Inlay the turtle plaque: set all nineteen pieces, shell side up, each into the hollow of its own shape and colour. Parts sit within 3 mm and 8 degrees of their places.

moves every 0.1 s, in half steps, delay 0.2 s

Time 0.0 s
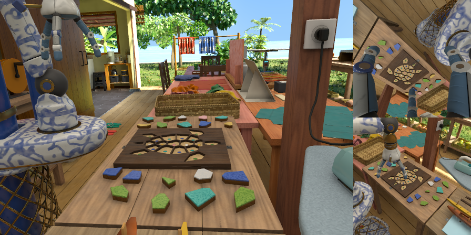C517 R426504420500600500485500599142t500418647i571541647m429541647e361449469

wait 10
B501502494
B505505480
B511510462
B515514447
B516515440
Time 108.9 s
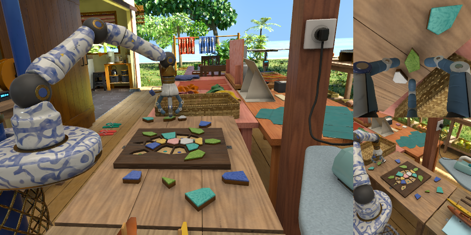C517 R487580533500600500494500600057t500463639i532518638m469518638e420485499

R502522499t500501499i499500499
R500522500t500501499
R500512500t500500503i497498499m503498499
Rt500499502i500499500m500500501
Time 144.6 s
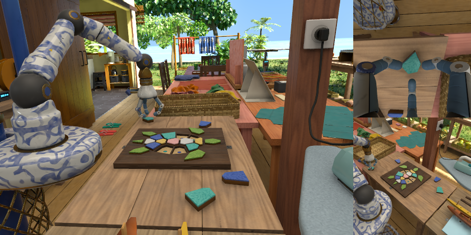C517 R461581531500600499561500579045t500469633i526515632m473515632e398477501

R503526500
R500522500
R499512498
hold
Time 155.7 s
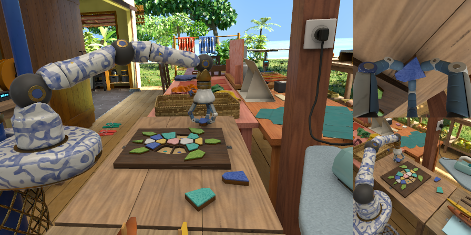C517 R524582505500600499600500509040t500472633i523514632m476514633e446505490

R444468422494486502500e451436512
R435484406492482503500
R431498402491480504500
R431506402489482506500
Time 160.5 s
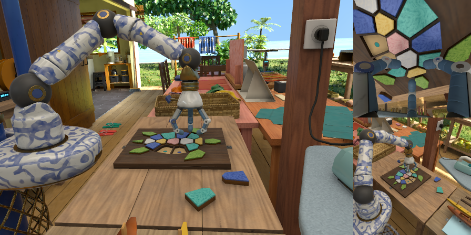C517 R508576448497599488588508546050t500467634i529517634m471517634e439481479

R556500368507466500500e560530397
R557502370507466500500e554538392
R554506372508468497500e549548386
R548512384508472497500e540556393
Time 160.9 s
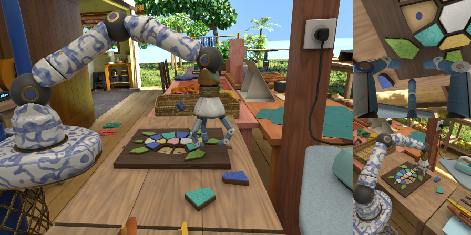C517 R519575424498600493576506565050t500467634i529517634m471517634e453486459

R540518407506476498500
R528518441503484498500
R514518469500492497500
R506514491
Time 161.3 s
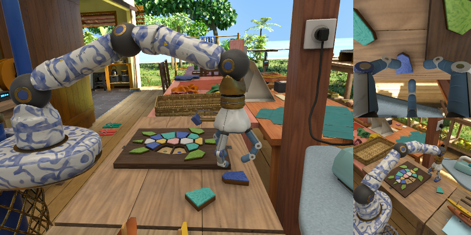C517 R532578397499600499558502581050t500467634i529517634m471517634e463498436

R502510499
hold
hold
R500500500
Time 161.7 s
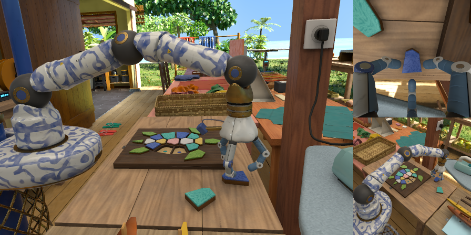C517 R534581393500600499555501584050t500467634i529517634m471517634e464502432

hold
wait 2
R500512500
R500522500
R500526500
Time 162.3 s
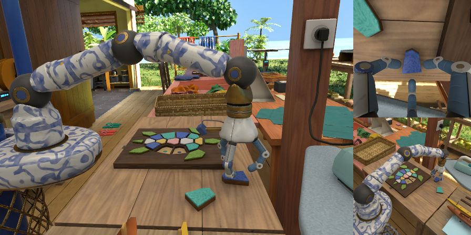C517 R534581393500600499555501583050t500467634i529517634m471517634e464502432

R500522500
R500512500
R500504500
hold
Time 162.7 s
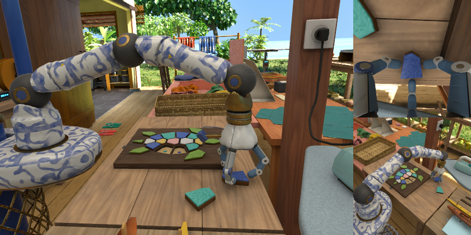C517 R534586393500600499555501583050t500467634i529517634m471517634e465504432

hold
Rt500503498i497498499m503498499
Rt500505498i495497499m505497499
Rt500504499
Ri495497500m504498500
Rt500497501i499499499m501499499
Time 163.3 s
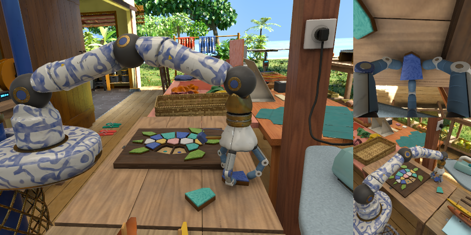C517 R534587393500600499555501583045t500469633i526515633m473515633e465504432

Rt500499500i497498498m504498498
Rt500503499i494497496m506497496
Rt500503499m506497497
Rt500503498i494497498m506497498
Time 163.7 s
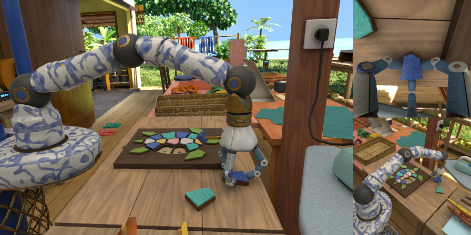C517 R534587393500600499555501583042t500469633i524514633m475514633e465504432

Rt500503498
hold
hold
R500488500
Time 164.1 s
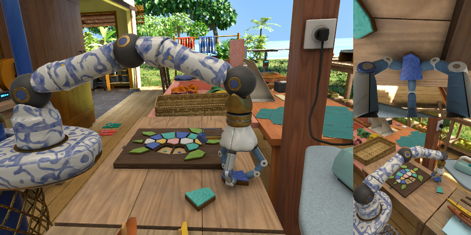C517 R534587393500600499555501583040t500470633i524513632m477513632e465504432

R500476500500502500500i494497497
R495462504502506499500
R488454511502512499500
R474450529502530499500
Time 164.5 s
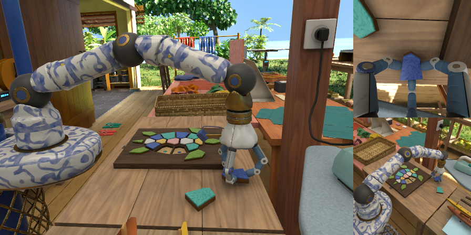C517 R534584393500600499556501583040t500470632i524513632m477513632e464503432

R459456548503550498500
R440470567505568496500e461430584
R429484578505582496500
R423494588506590498500
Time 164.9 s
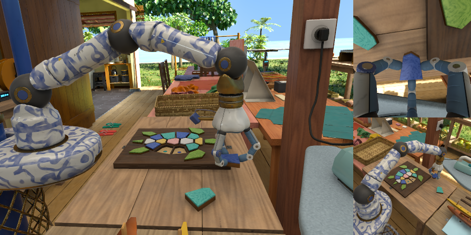C517 R529575399502600501572498569040t500470632i524513632m477513632e460492439

R423500588509590498500
R423504588509590498500e440458583
R425506586509588498500e440468580
R435510576509578498500e446478565
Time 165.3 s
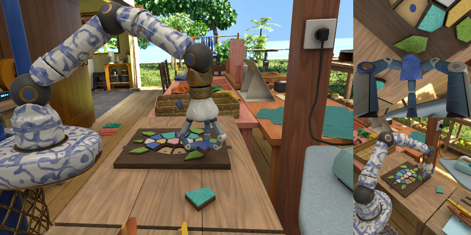C517 R513573416506600502599494515040t500470632i524513632m477513632e448478457

R447516560510562500500e458486547
R466518538506540501500
R484516519503520500500
R495512506501508502500
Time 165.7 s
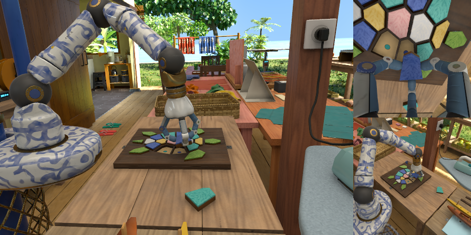C517 R499575431510599504591493459040t500470632i524513632m477513632e436473471

R498508501
R500504500
hold
hold
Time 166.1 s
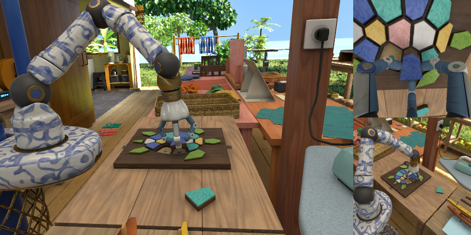C517 R497578434510599504586494450040t500470632i524513632m477513632e435473473

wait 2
R502508499503498500500
R502516499
R502520499
R500518500
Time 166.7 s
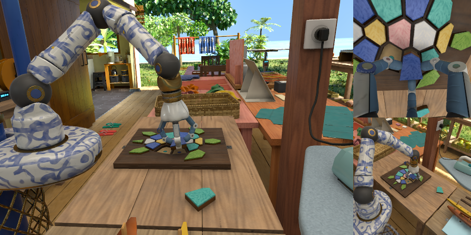C517 R497579434510599505587494451040t500470632i524513632m477513632e436474472

R500512500
R500508500
hold
hold
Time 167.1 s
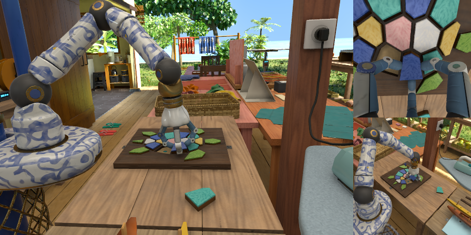C517 R497582434509599506587495451040t500470632i524513632m477513632e438475472

Rt500502500i496497498m504499498
Rt500501500i498499499m502499499
Rt500500501i501500500m499500500
Rt500499501i501501500m499501500
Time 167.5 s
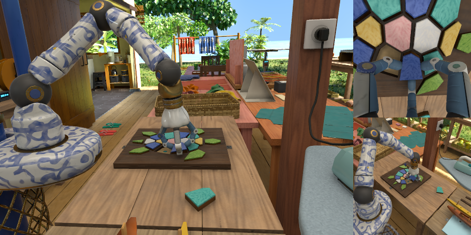C517 R497583434509599506587495451040t500470633i524513632m477513632e438475472

Rt500499502i502501500m498501500
Rt500498503i502502500m498501500
Rt500497504i503502501m497502500
Rt500496503
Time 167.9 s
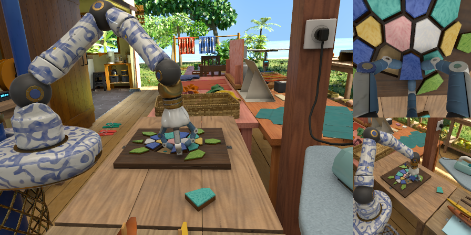C517 R497583434509599506587495451043t500468634i525514632m475514632e438475472

Rt500496502m499501500
Rt500497500
Rt500497499
Rt500497498
Rt500497499
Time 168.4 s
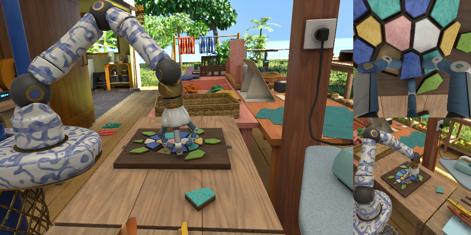C517 R497583433509599506587495451047t500468636i527515633m472515632e438475472

Rt500501501
Rt500504500
Rt500504500
hold
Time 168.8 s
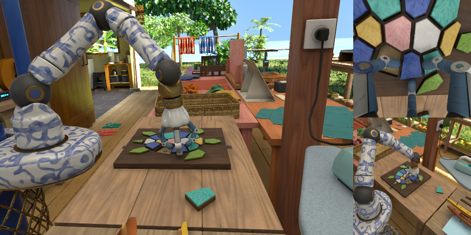C517 R497583434510599506587494451049t500465635i527515632m472515632e438475472

hold
hold
hold
hold
Ri501500501
hold
hold
hold
hold
Ri502500501
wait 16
Ri501501502
hold
hold
hold
hold
hold
hold
hold
R500498500
R500490500i502501501
R500482497
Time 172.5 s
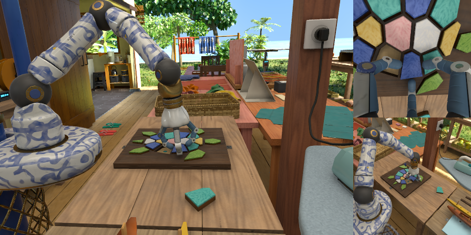C517 R497583434510599506587494451047t500468634i527515633m472515632e438475472

R501474492501504502500t500499500i502501502m498502503
R504472472501514502500t500498500i501501502
R506474445500526503500e516506485
R512482413501540504500m499501501e540522473
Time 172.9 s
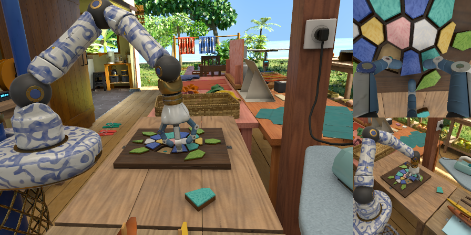C517 R497579433509599506587495450049t500468634i529516634m472516633e437474471

R518490384502554506500e558538457
R522496369502562509500e566548441
R521498362500566507500t500499501e566554428
R521502362499566508500e563558420
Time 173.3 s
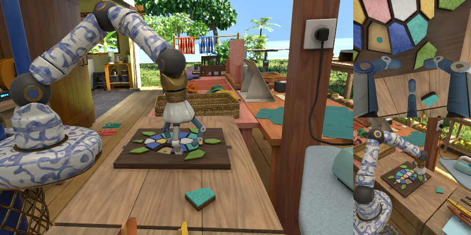C517 R500575416508600504569498428052t500467634i530517636m470517635e444478466

R519506366498564507500t500499501e555560414
R518514381498556507500e545560416
R515516406496544505500e532554429
R510518440497528502500
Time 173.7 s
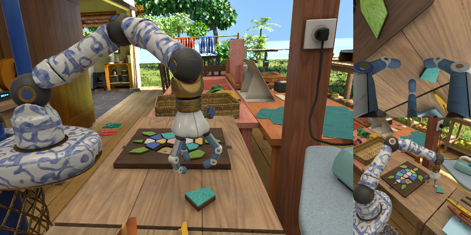C517 R505575390502600502533501406053t500466635i530517636m470517636e458490449

R504518469497514500500
R502514489
R500508497
R500504500500500500500
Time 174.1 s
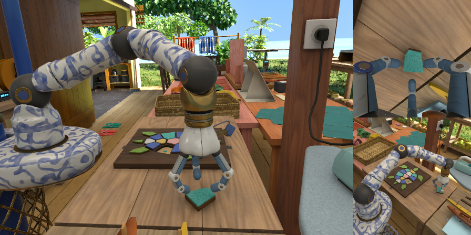C517 R508579373499600500506500400053t500465636i530517636m470517636e463499438

hold
hold
hold
hold
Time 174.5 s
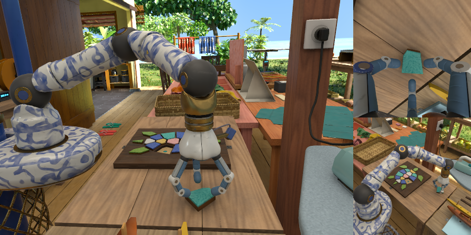C517 R508581372499600500505500400053t500465636i530517636m470517636e463499437

R501512502
R501526502
R500530500
R500524500
R500512500
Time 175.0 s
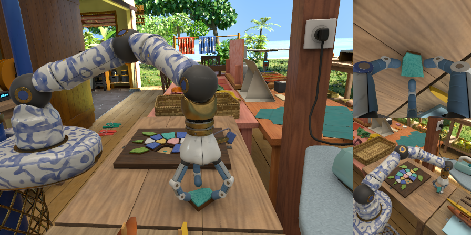C517 R508584373499600500505500400053t500465636i530517636m470517636e464500437

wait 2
Rt500502498i498499497m503498497
Rt500505497i496498497m504497497
Rm504497498
Rt500502500i499500500m499500500
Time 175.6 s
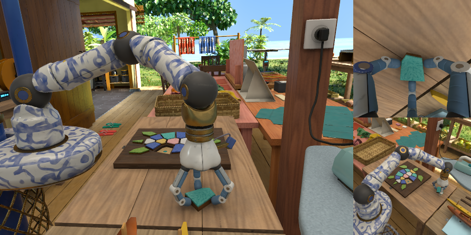C517 R508586372499600500505500400053t500465636i530517636m470517635e464502437

Rt500500501i497498499m503499499
Rt500502500i494496497m506497497
Rt500503499m507496497
Rt500505498i494496497m506497497
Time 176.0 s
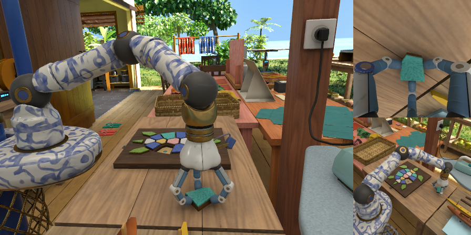C517 R508586372499600500505500400048t500468634i528517634m472516634e464502437

Rt500505497i494497497
hold
hold
R500490500
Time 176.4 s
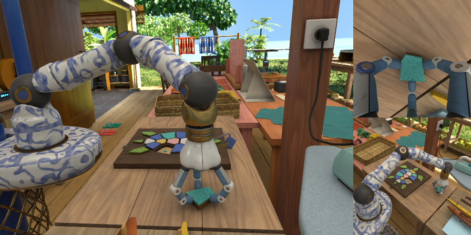C517 R508586372499600500505500400046t500468634i527515633m474515632e464502437

R498478501
R496462508502498499500
R493454518502496499500e489472518
R485452544503488500500e484464542
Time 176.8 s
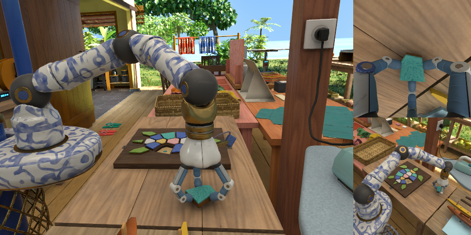C517 R508584373499600500505500400046t500468633i527515633m474515632e464501437

R476458575504478499500e474452562
R465470606506470498500e460440583
R457484622506466498500e449440588
R454494632506464498500e440442587
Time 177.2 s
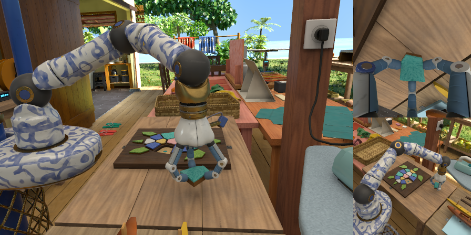C517 R505575382500600502514502401046t500468633i527515633m474515632e460492445

R454500635506462498500e434446579
R455504636508462497500e431450572
R455508634508462497500e430456560
R460512617506468498500e438466547
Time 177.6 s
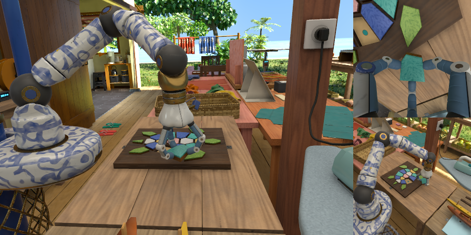C517 R495573408502600506539505408046t500468633i527515633m474515632e447480463

R468514594506474498500e451478534
R480516557504484499500
R490516530503490500500
R497512512
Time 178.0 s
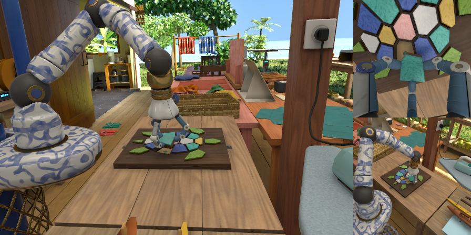C517 R486575432503599510559507420046t500468633i527515633m474515632e433472474

R500508503
R500504500
hold
Ri495496498m505497498
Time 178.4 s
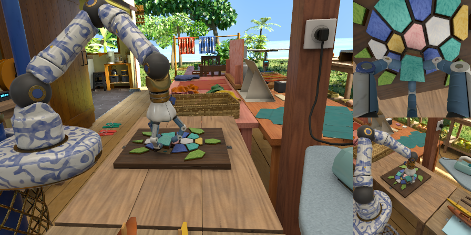C517 R484578436502599512563508422046t500468633i527515633m474515632e432472475

hold
hold
R500508500
R498516501
R498520501
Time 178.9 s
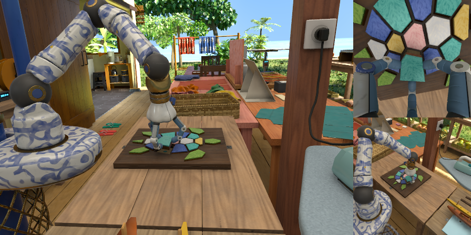C517 R484578437502599512562508422046t500468633i527515633m474515632e432472475

R500516500
R500510500
hold
hold
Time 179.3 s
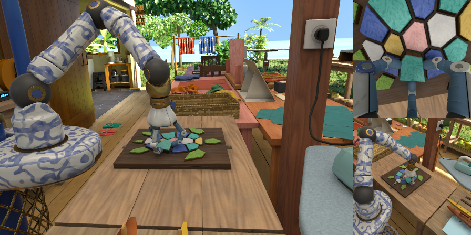C517 R484582437502599512562508422046t500468633i527515633m474515632e434474475

hold
Rt500504499i496497499m503497499
R500498500t500501500i499499500m501499500
Rt500499501i501500500m500501500
Rt500499502i501501501m499501500
Rt500499502i502501502m498501501
Rt500497503i502501503m498501502
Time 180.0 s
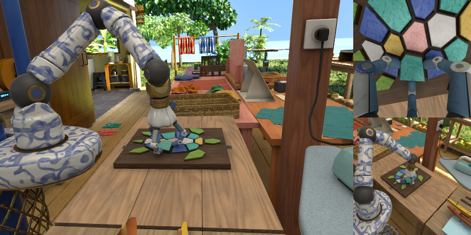C517 R484582437502599512562508422048t500467634i528516633m473516633e434474475

R500494500t500494506i506503508m494503508
R500486500t500486511i510506513m492505512
R500476500t500483509i516510513m488507511
R500464500t500487505i520513511
